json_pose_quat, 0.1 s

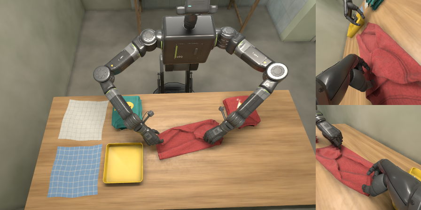R 527 -178 72, -21 42 -88, 88 47 1, 20, tips 15 22 124, 15 72 126, 6 43 74, -10 40 66, -21 39 59. L 542 130 31, 20 6 -98, -28 96 0, 20, tips 14 -23 124, 15 -71 125, 6 -44 74, -10 -40 66, -21 -39 59. Base. Camera 782 -191 1074, -42 1 -91, 3 100 -1
{"right": {"position": [0.527, -0.178, 0.072], "rotation": [0.206, -0.496, -0.833, -0.130], "gripper": 0.020, "thumb": [0.015, 0.022, 0.124], "index": [0.015, 0.072, 0.126], "middle": [0.006, 0.043, 0.074], "ring": [-0.010, 0.040, 0.066], "little": [-0.021, 0.039, 0.059]}, "left": {"position": [0.542, 0.130, 0.031], "rotation": [0.102, -0.139, 0.985, 0.016], "gripper": 0.020, "thumb": [0.014, -0.023, 0.124], "index": [0.015, -0.071, 0.125], "middle": [0.006, -0.044, 0.074], "ring": [-0.010, -0.040, 0.066], "little": [-0.021, -0.039, 0.059]}, "base": [0.000, 0.000, 0.000]}

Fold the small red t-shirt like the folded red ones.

{"right": {"thumb": [0.015, 0.023, 0.124]}, "left": {"position": [0.547, 0.129, 0.051], "rotation": [0.096, -0.146, 0.984, 0.015], "thumb": [0.015, -0.023, 0.124], "ring": [-0.010, -0.041, 0.066], "little": [-0.021, -0.039, 0.060]}}
